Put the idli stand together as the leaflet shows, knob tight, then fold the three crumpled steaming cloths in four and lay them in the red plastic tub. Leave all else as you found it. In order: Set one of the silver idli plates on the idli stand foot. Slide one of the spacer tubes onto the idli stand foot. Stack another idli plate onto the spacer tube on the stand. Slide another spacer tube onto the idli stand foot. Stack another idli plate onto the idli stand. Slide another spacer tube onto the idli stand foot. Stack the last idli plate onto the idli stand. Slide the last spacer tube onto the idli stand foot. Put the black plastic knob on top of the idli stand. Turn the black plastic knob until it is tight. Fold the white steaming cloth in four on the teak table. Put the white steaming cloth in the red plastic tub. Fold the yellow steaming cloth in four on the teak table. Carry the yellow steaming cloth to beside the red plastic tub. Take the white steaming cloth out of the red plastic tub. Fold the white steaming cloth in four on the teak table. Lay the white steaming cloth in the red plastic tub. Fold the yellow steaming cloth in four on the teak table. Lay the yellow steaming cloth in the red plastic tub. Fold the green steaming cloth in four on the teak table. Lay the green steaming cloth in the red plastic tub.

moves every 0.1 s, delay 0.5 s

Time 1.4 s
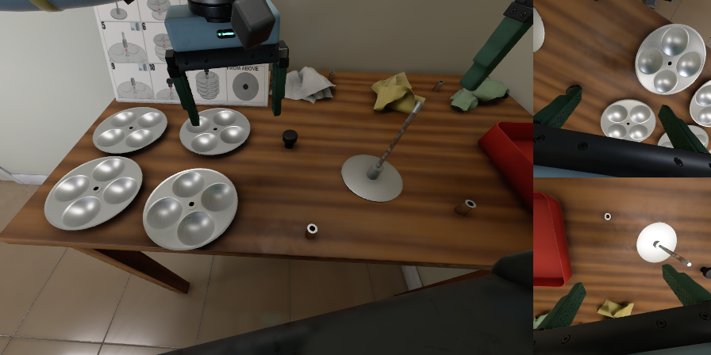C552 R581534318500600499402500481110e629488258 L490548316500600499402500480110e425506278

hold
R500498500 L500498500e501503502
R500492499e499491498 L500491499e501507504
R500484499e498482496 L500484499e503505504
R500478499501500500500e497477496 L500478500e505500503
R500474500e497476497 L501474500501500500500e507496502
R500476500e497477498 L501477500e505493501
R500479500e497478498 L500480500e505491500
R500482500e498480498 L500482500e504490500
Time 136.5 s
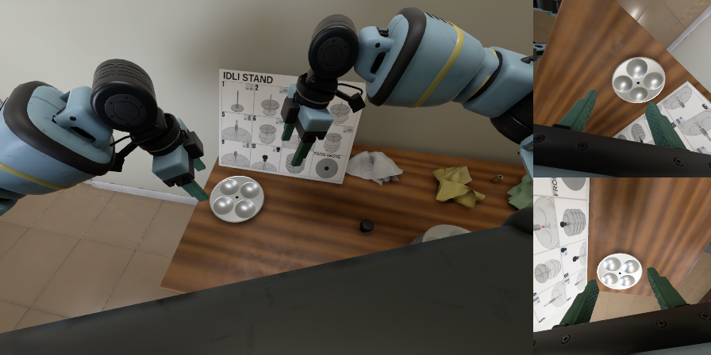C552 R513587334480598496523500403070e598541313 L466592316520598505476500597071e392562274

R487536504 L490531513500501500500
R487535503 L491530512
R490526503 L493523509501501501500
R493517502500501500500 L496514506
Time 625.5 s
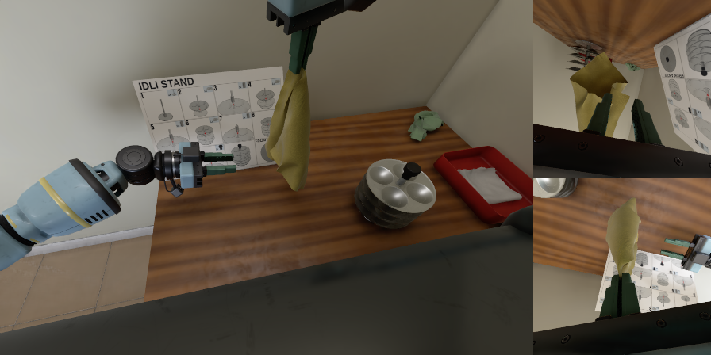C552 R514543343496598518423508437002e589504308 L481602339593526526473500596030e387575262

R500500497500493498500
R500500498500495499500
hold
hold
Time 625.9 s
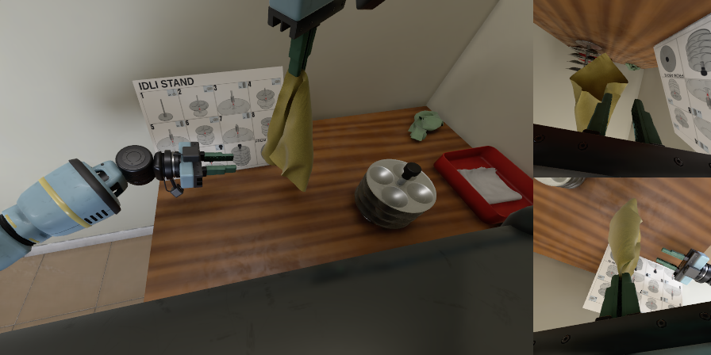C552 R514543341496598517435510425002e589504308 L481601339593526526473500596030e387575262

R500500500500500500500
hold
hold
hold
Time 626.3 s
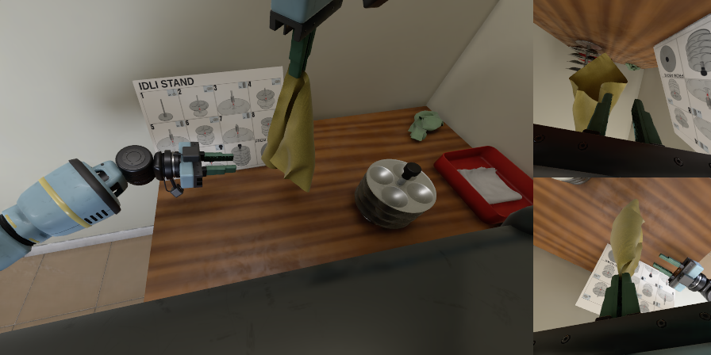C552 R514543340496599517441511420002e589505309 L481602339593526526473500596030e387575262

hold
hold
hold
hold
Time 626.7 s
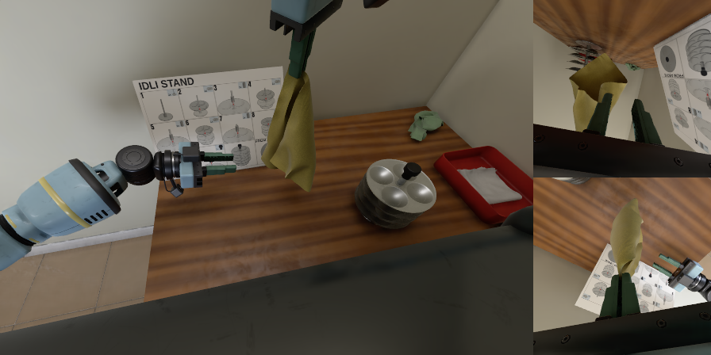C552 R514543340496599517441511420002e589505309 L481602339593526526473500596030e387575262

hold
hold
hold
hold
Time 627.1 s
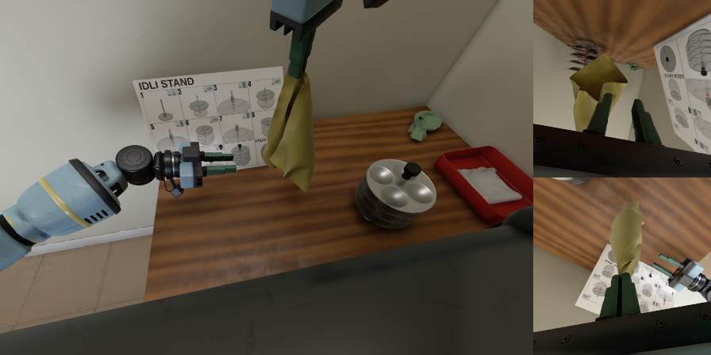C552 R514543340496599517441511420002e589505309 L481602339593526526473500596030e387575262

hold
hold
hold
hold
hold
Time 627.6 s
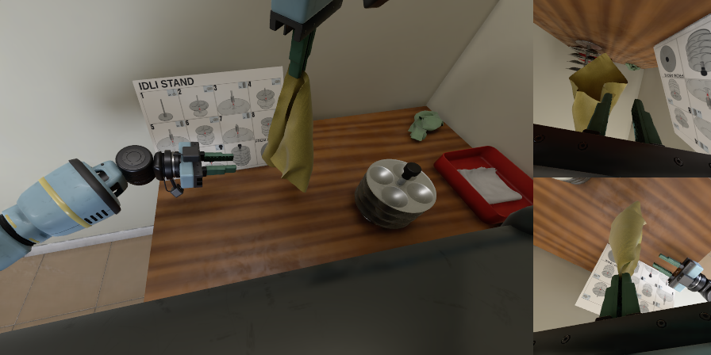C552 R514543340496599517441511420002e589505309 L481601339593526526473500596030e387575262

hold
hold
hold
hold
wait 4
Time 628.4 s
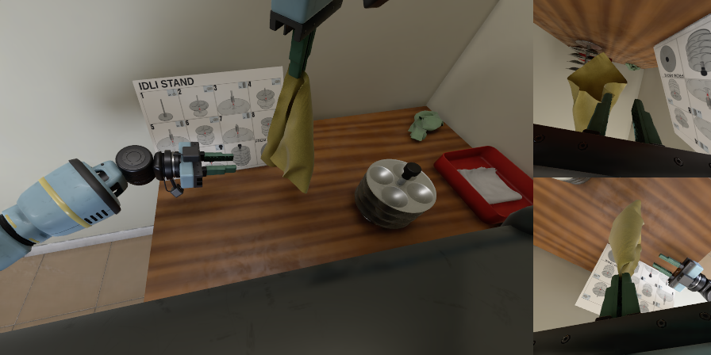C552 R514543340496598517441511420002e589505309 L481602339593526526473500596030e387575262

hold
hold
R500500500500499500500
R500500501500497499500
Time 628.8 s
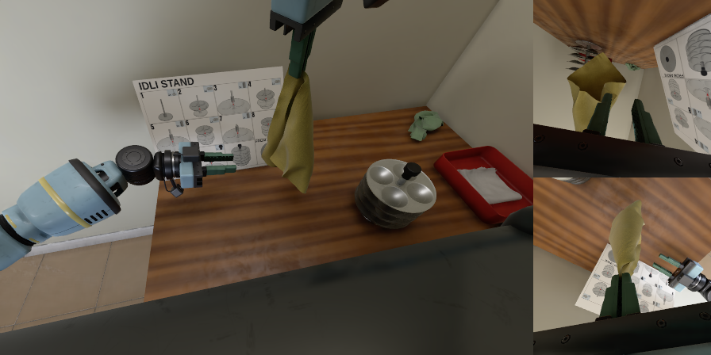C552 R514543340496598517441511420002e589505309 L481602339593526526473500596030e387575262

R499500501500495499500
R499500501501492499500
R499500502501490498500
R499500502501489498500
R499500502500489498500
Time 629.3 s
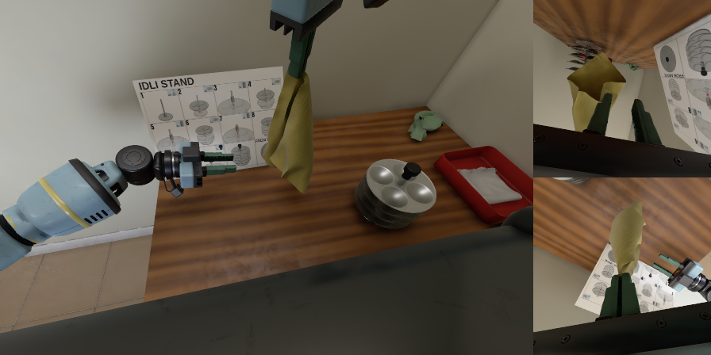C552 R514543340496599517442512420002e589505309 L481601339593526526473500596030e387575262

R499500502500489498500
R499500502501489498500e499499500
R499500502501489498500
R499500502500489498500 L500500500
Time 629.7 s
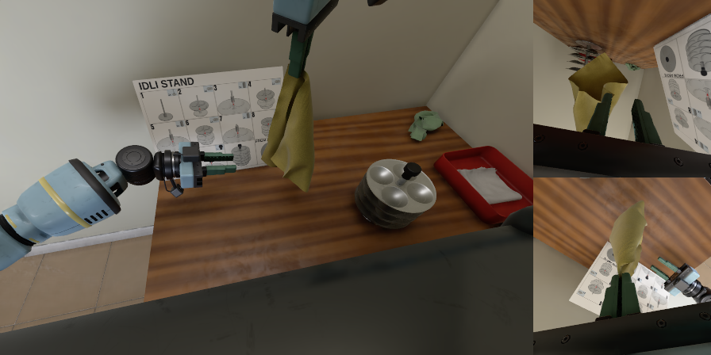C552 R513543341497598517453514413002e588505309 L481601339593526526473500596030e387575262

R499501502500489498500
R499500502501489498500
R499500502501488498500
R499499502501488498500 L500500500
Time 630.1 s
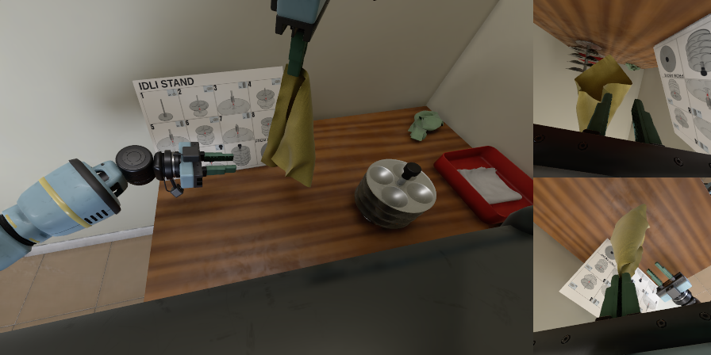C552 R513543342496598517469516406002e587506310 L481602340593526526473500596030e387575262

R499499502500489498500
R499500502500489498500
R499501502501489498500e499497499
R499500502501489498500
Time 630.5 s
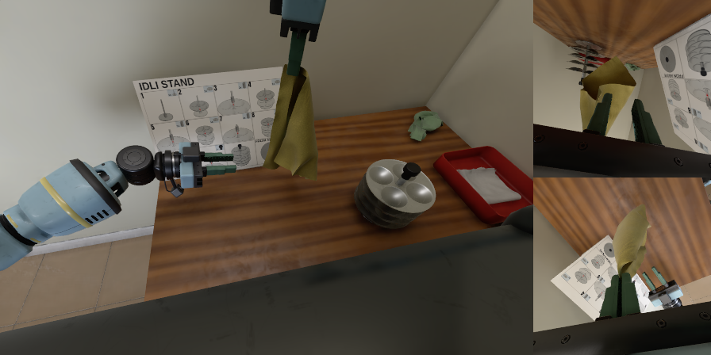C552 R512543343496598517486517402002e587507310 L481602340593526526473500596030e387576262

R499499501501489498500
R499500502500489498500
R499500502500490498500
R499500502500492498500
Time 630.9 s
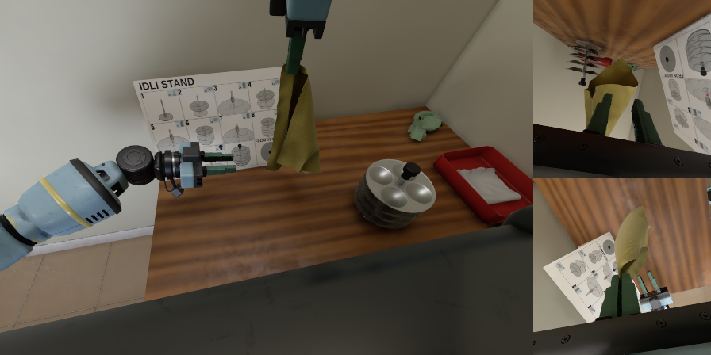C552 R512543344496598517504517402002e586507311 L481602340593526526473500596030e387576262

R500500501501493499500
R500500501501495500500
R500500500500498500500
hold
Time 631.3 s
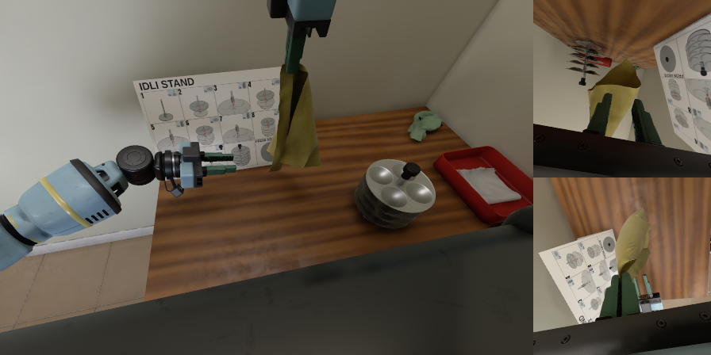C552 R512543344496598517521517404002e585507311 L481602340593526526473500596030e387576262

hold
hold
hold
hold
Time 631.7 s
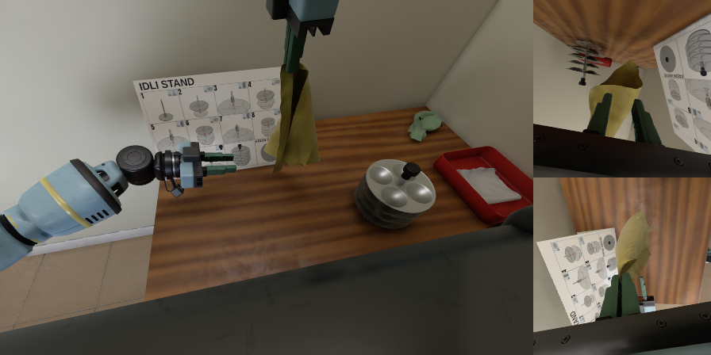C552 R511543345496598518530518406002e585508311 L481602340593526526473500596030e387576262

hold
hold
hold
hold
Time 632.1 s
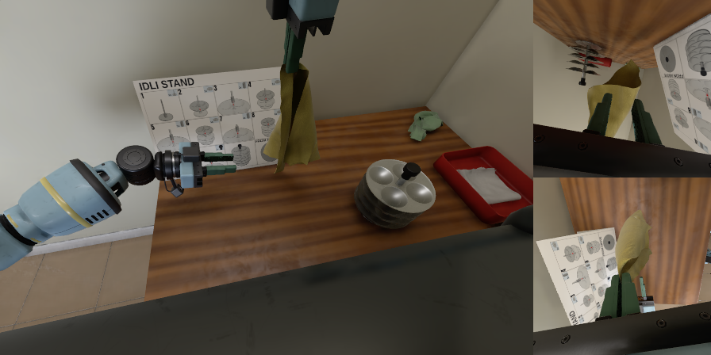C552 R511543345496598517530518406002e585508311 L481602340593526526473500596030e387576262

hold
L503497494
L507494488
L510491485500499500500e492491497
L513490483e493489499
L516491483500499500500
L517493485
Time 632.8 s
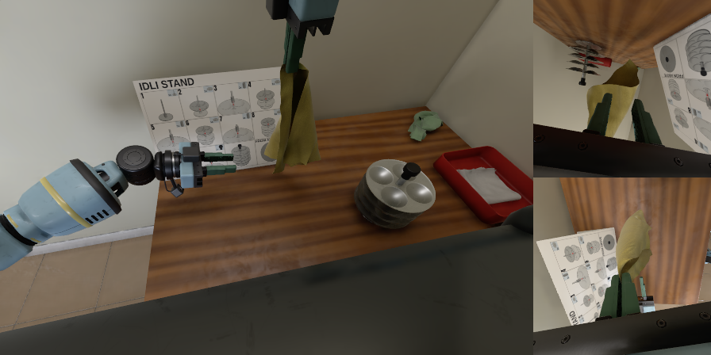C552 R511543345496598517530518406002e585508311 L481602339593526526473500596030e387575262

L518495488
L519497491500499500500
L521499495
L524500498500499500500
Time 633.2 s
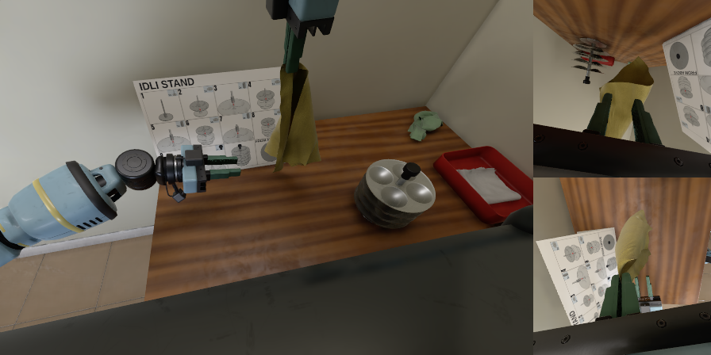C552 R511543345496598517530518406002e585508311 L486598333593526527472500596030e384572261

L525501502
L524502504500499500500
L521503505
L517504506e514497513
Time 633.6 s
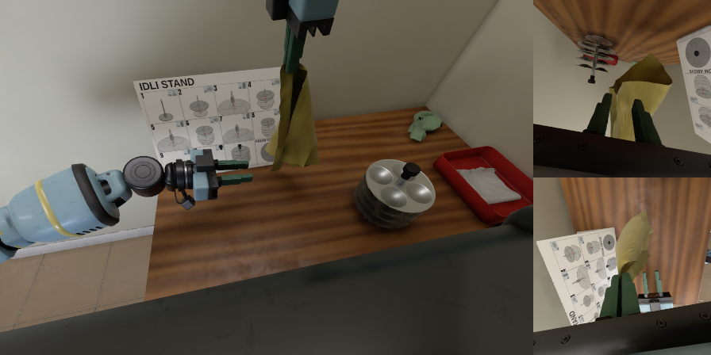C552 R511543345496598517530518406002e585508311 L494596328592526529470500595030e385569265

L514504505
L510504504
L505502502
hold
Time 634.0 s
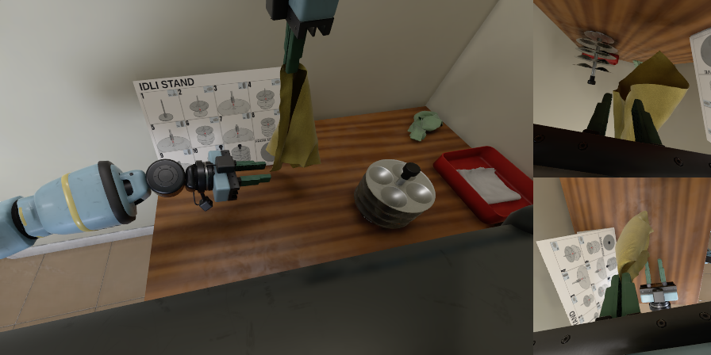C552 R511543345496598517530518406002e585508311 L505597329592526530469500595030e392567271

hold
hold
hold
hold
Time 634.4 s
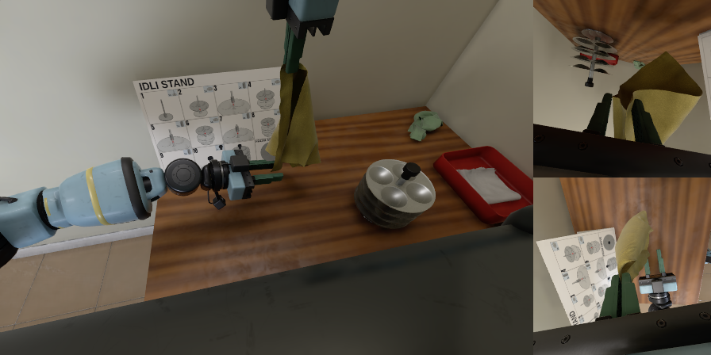C552 R511543345496598517530518406002e585508311 L510599331592526530469500595030e396568275

hold
hold
hold
hold
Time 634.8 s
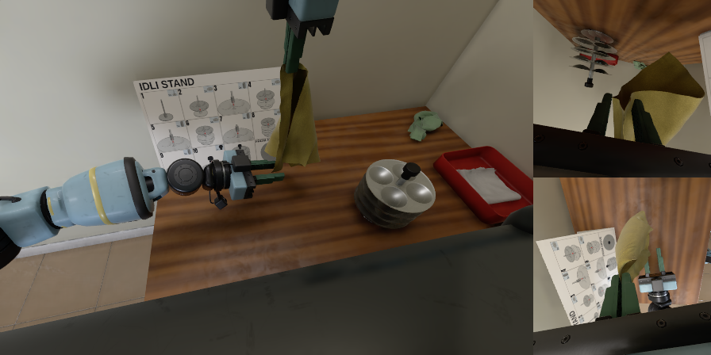C552 R511543345496598517530518406002e585508311 L510599331592526530469500595030e396567275

hold
hold
L500500500500500500490
hold
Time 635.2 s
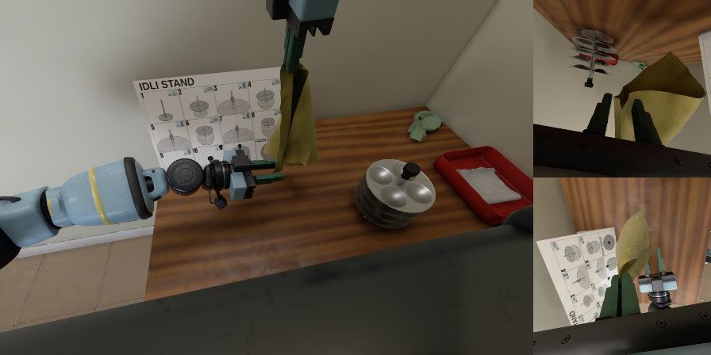C552 R511543345496598517530518406002e585508311 L510598331592526530469500595030e396567275

hold
hold
L500500500500500500494
hold
L500500500500500500486
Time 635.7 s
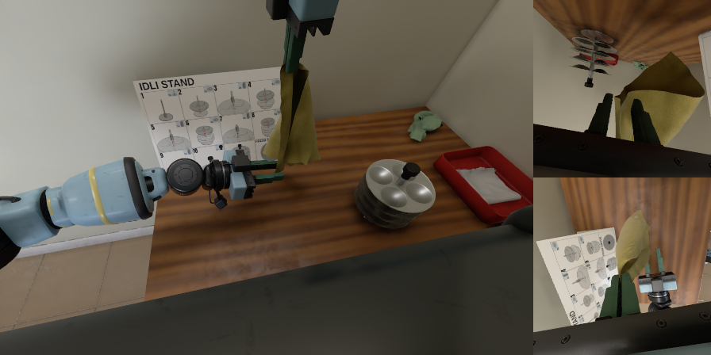C552 R511543345496598517530518406002e585508311 L510598331592526530469500595020e396567275

hold
hold
hold
hold
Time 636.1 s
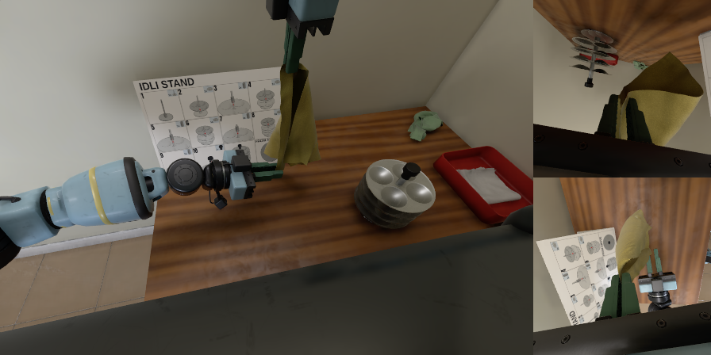C552 R511543345496598517530518406002e585508311 L510598331592526530469500595014e396567275

hold
hold
hold
hold
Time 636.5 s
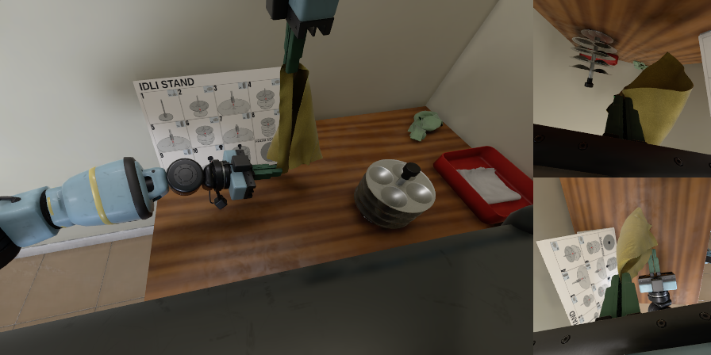C552 R511543345496598517530518406002e585508311 L510598331592526530469500595002e396567275

hold
hold
hold
hold
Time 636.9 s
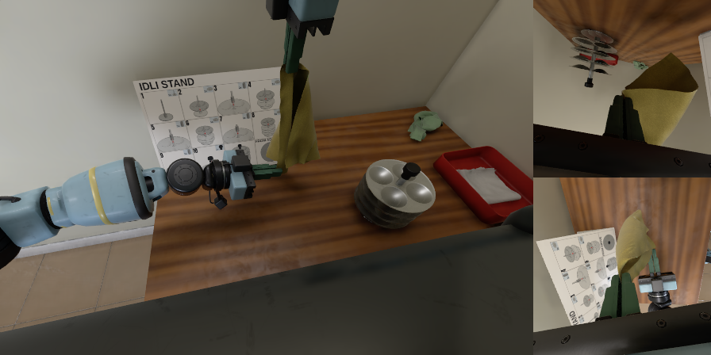C552 R511543345496598517530518406002e585508311 L510598331592526530469500595002e396567275

hold
hold
hold
hold
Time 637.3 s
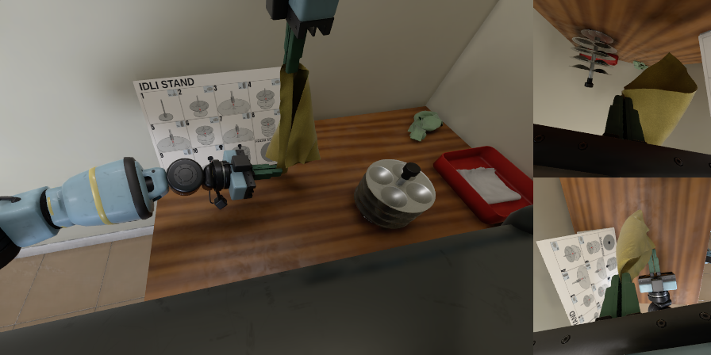C552 R511543345496598517530518406002e585508311 L510598331592526530469500595002e396567275

hold
hold
hold
hold
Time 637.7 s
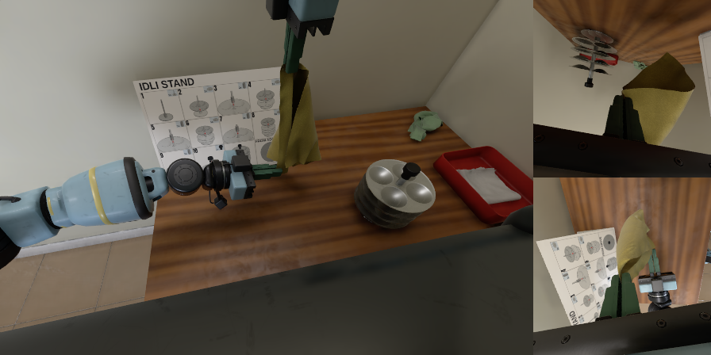C552 R511543345496598517530518406002e585508311 L510598331592526530469500595002e396567275

R500501500500503500500 L495499500500501502500
R500503501499507501500 L490497500499501504500
R499505501499510501500 L486496501498500506500
R499506501499512502500 L484496500498501508500
R500506500499514502500 L482494500498501508500
R500507500498515502500 L481494501497501508500
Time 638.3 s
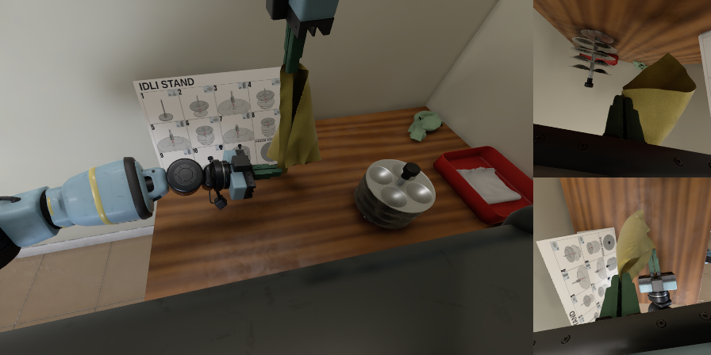C552 R511543345496598517529518406002e585508311 L510599331592526530469500595002e395566275

R500507500498515502500 L481493501497501509500
R500507501498514502500 L481493501497501509500e495467500
R500507501499514502500e500499500 L482493501497501509500e496469499
R499508500499515502500e500499500 L482493501498501509500e497474498
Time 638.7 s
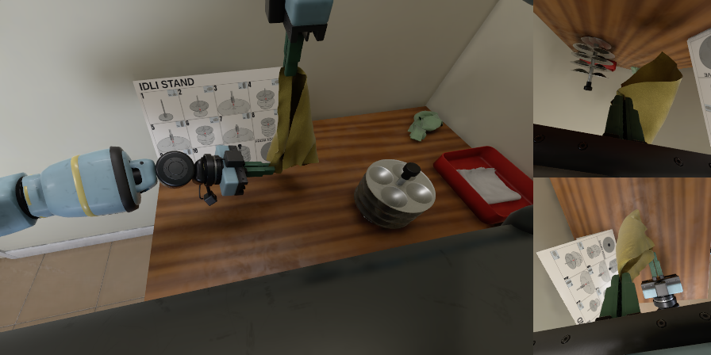C552 R511546345497599516513517402002e585509312 L504597331589536528470499595002e391554276

R499507500499515502500 L482493501498501509500e497476497
R500508500498515502500 L482493501497501509500e498478497
R500508501498515502500 L483493501497501508500e499479497
R500508501499515502500 L483492501497501508500
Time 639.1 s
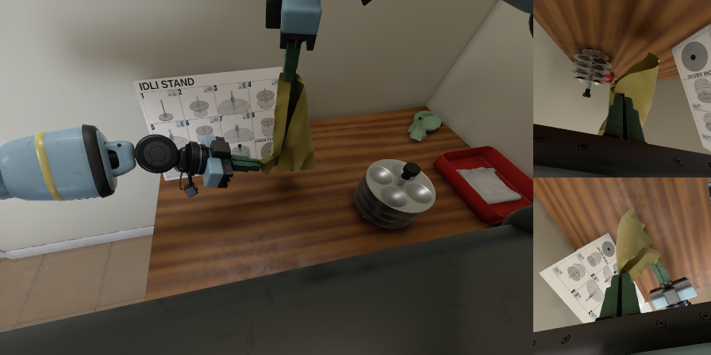C552 R511549345497599514490514401002e585510312 L495594331584548525471500596002e389541275

R499508500498514502500 L483491502498501509500
R499508500498514503500 L484492502498501510500
R499508500498515503500 L484492501497501510500
R500509500497515503500 L484491501497501511500
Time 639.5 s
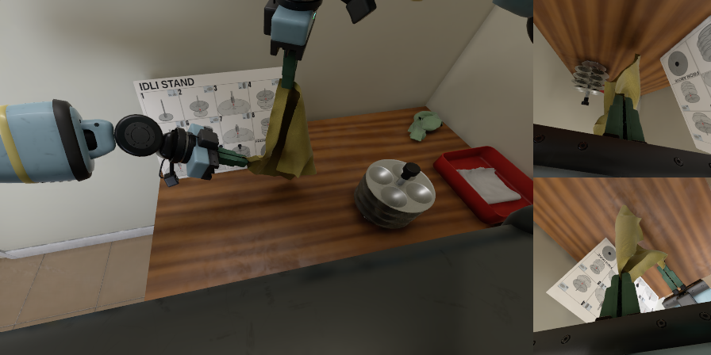C552 R511552346498599513468512406002e584510312 L487591332577560522473500596002e388531274

R500509500497514503500 L484491502498501511500
R499509501498514503500 L484491502498501510500
R499509500498514503500e503501500 L484491501497501510500e508481499
R499509500497515504500 L484490501497501511500
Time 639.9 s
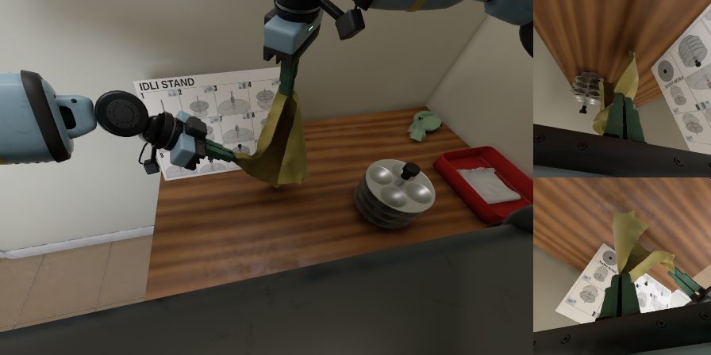C552 R511556346497599511447508416002e585512313 L480587332569571518475500597002e388523273

R499509500497514504500 L486489502498501511500
R500510500497514503500 L485490502498501511500
R499510500498514503500 L485490502497501510500
R499509500498514503500 L485489501497501510500
